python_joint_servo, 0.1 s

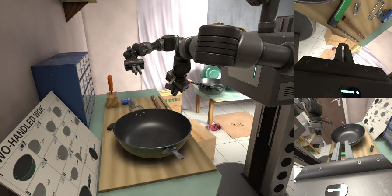R joints 97 51 -102 80 -21 65 -113, 589 -227 248, -10 96 -28, 100 10 0, 13. L joints 102 9 -96 111 -48 3 45, 424 -106 155, -2 -56 -83, 48 -73 48, 7. Torso joints 596. Base. Camera 695 733 475, -14 -92 -36, -98 17 -5
right.servo_j([1.684, 0.897, -1.786, 1.399, -0.367, 1.136, -1.973])
right.gripper.move(0.013)
left.servo_j([1.789, 0.153, -1.680, 1.937, -0.835, 0.050, 0.779])
left.gripper.move(0.007)
torso.move(0.596)
base.move(0.000, 0.000, 0.000)

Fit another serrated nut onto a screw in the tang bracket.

left.servo_j([1.763, 0.317, -1.676, 2.090, -0.781, -0.021, 0.602])
left.gripper.move(0.000)
